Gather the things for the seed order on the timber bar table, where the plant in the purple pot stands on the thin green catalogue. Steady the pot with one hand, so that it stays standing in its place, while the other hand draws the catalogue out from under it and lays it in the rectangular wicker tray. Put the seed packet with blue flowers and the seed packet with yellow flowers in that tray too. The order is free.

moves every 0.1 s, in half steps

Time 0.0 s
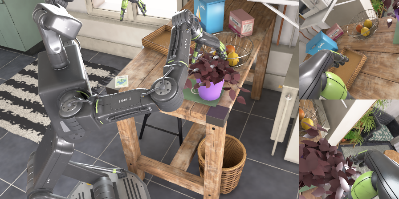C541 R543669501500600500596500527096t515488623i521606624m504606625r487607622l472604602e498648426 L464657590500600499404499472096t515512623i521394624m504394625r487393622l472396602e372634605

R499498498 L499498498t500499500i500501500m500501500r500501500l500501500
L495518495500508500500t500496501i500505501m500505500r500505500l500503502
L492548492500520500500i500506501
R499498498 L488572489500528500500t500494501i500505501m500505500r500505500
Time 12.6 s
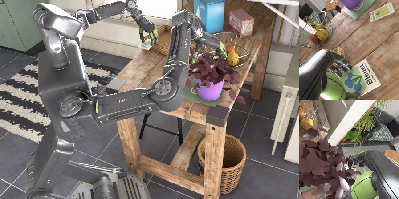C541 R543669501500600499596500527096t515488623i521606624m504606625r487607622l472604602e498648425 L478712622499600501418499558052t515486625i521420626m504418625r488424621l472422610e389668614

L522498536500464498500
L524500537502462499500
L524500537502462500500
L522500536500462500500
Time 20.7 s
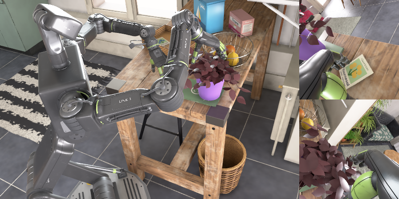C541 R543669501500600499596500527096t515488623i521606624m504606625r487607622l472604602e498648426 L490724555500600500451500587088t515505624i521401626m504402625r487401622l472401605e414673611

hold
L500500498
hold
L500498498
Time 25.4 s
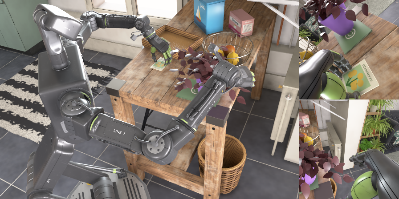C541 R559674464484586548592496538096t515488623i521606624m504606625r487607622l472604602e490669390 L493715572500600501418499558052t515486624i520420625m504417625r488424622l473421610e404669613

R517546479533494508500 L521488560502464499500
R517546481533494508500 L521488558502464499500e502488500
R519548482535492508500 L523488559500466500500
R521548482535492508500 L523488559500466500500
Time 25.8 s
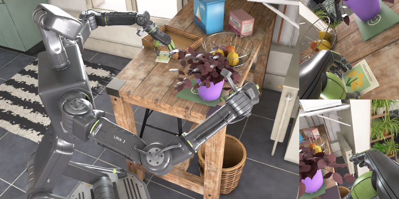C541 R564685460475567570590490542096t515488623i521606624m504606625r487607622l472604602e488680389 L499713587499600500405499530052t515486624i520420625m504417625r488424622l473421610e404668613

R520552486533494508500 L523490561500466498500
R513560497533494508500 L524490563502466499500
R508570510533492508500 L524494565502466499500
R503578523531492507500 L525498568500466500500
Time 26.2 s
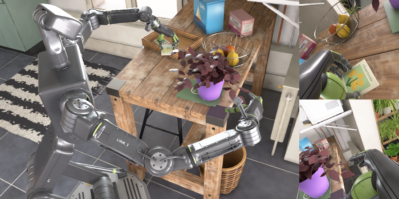C541 R567698460468546583589484543096t515488623i521606624m504606625r487607622l472604602e489691395 L505712601500600500400500504052t515486624i520420625m504417625r488424622l473421610e406667613

R500582537529494507500 L528502574500466500500
R495578548525496508500 L529502577502466499500
R490568559519496507500 L527502576502464499500
R483548572514496503500e504522552 L528502574502464499500e540494489
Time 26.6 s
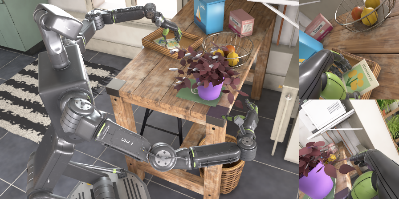C541 R567713468463529588588481543096t515488623i521607624m503607625r487607622l472604602e490701409 L511712616499600500402499481052t515486624i520420625m504417625r488424622l473421610e412668611

R480528586e501520541 L527506576502466499500
R478514583502498500500e498520534 L524520571502468500500
R481506572e497518528 L521538560502470500500
R488500542e500508516 L513552534500480500500
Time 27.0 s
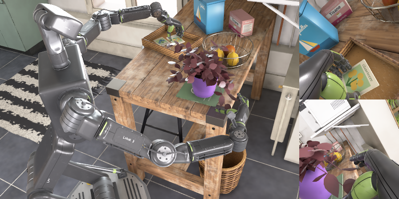C541 R563719488461524589588480544096t515487623i521607624m504607625r487607622l472604602e489706416 L518717634499600500411499454052t515486624i520420625m504417625r488424622l473421610e422668608

Re500500508 L504560509500490500500
Ri500498501 L498552500
R497498497 L497538497502498500500
L499520498
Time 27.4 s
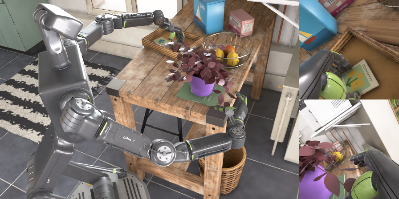C541 R563719490461524589588480544096t515488623i521607624m504607625r487607622l472604602e489706416 L519729636498600500414498450052t515486624i520420625m504417625r488424622l473421610e424673607

hold
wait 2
Ri501497501
R497496497
R495494497
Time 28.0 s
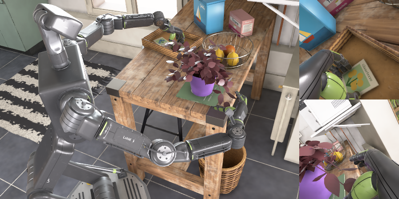C541 R563719490461524589588480544096t515487623i521606624m504607625r487607622l472604602e489706416 L519730636498600500414499449052t515486624i520420625m504417625r488424622l473421610e424673607

hold
hold
Rt500501500i500497501
hold
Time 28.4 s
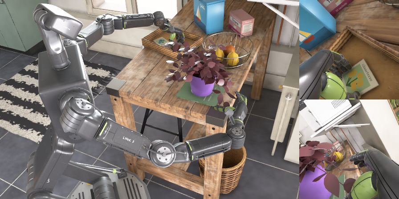C541 R563719489461524589588480544096t515488623i521606624m504607625r487607622l472604602e488707415 L519730636498600500414499449052t515486624i520420625m504417625r488424622l473421610e424673607

Lt500496500m500503500r500499500l500499500
Lt500503501i501495501m500497500r500492500l500495500
Lt500511500i501489500m500492500r500485500l500487499
Rt500499500 Lt500514500i501487500m500490500r500484500l500486498
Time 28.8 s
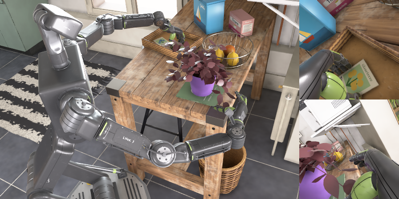C541 R563719489461524589588480544096t515488623i521605624m504607625r487607622l472604602e488707415 L519730636498600500414499449064t515491625i521413626m504412626r488413622l472411609e424673607

Li500489500m500492500
Li500496500l500496498
Ll500498499
hold
Rt500502501i500498500
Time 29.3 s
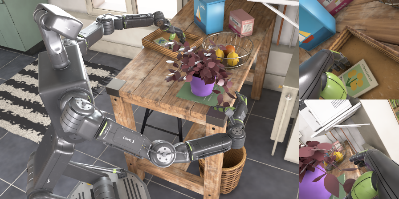C541 R563719489461524589588480544096t515487623i521606624m504607625r487607622l472604602e488707415 L519730636498600500414498450078t515500624i521406626m504407625r487406622l472405607e424673607

Ll500501501
Ri499497501
Ri499495502 Ll500501500
Ri499493502
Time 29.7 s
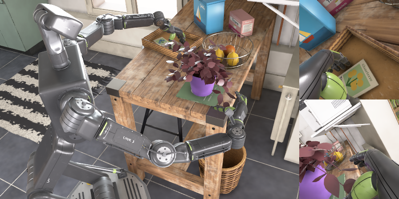C541 R563719489461524589588480544096t515488623i521606624m504607625r487607622l472604602e489707415 L519730636498600500414498449078t515500624i521406626m504407625r487406622l472407608e424673607

Ri500493502 Ll500498499
Ri500493502
Ri500493502 L495496497
Ri500492502
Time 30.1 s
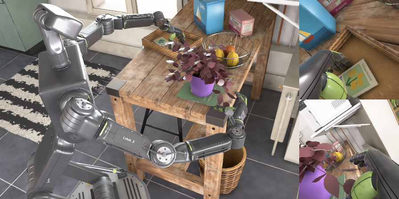C541 R563719489461524589588480543096t515488623i520604625m504607625r487607622l472604602e488707415 L519730636498600500414498449078t515500624i521406626m504407625r487406622l473408608e424673607

Ri500491502 L496496499
hold
Ri500491502
Ri500490502
Ri501489503
Rt501502501i501488503
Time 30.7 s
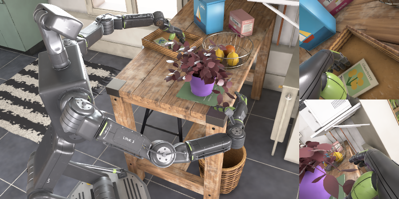C541 R563719489462524589588480543096t515487623i521602625m504607625r487607622l472604602e488707415 L519730636498600500414498449078t515500624i521406626m504407625r487406622l473408608e424673607

Rt501503501
Ri500490502
hold
hold
